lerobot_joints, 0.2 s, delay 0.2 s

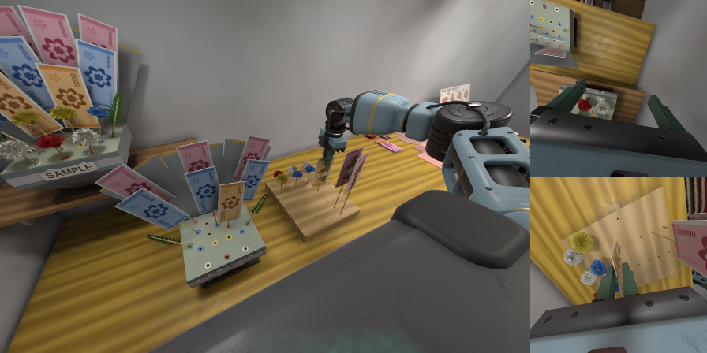R joints 109 58 -116 67 -78 78 107, 506 -516 222, 0 0 -100, -98 18 0, 14. L joints 137 34 -107 53 -68 115 -162, 500 359 571, 0 1 -100, 1 100 1, 110. Torso joints 518. Base. Head -26 41. Camera 87 -37 650, 68 -33 -66, -43 -90 0
{"right_j1.pos": 109.2, "right_j2.pos": 57.7, "right_j3.pos": -116.0, "right_j4.pos": 66.7, "right_j5.pos": -77.8, "right_j6.pos": 78.2, "right_j7.pos": 106.9, "right_grip.pos": 12, "left_j1.pos": 137.4, "left_j2.pos": 34.5, "left_j3.pos": -107.0, "left_j4.pos": 52.7, "left_j5.pos": -67.9, "left_j6.pos": 115.1, "left_j7.pos": -162.3, "left_grip.pos": 100, "t1.pos": 517.6, "forward.pos": 0.0, "left.pos": 0.0, "turn_left.pos": 0.0, "pan.pos": -25.7, "tilt.pos": 41.3}

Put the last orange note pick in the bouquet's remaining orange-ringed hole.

{"right_j1.pos": 109.1, "right_j2.pos": 57.8, "right_j3.pos": -115.9, "right_j4.pos": 66.7, "right_j5.pos": -77.8, "right_j6.pos": 78.1, "right_j7.pos": 107.0, "right_grip.pos": 0, "left_j1.pos": 137.4, "left_j2.pos": 34.5, "left_j3.pos": -107.0, "left_j4.pos": 52.7, "left_j5.pos": -67.9, "left_j6.pos": 115.1, "left_j7.pos": -162.3, "left_grip.pos": 100, "t1.pos": 517.6, "forward.pos": 0.0, "left.pos": -0.1, "turn_left.pos": 0.0, "pan.pos": -25.7, "tilt.pos": 41.3}
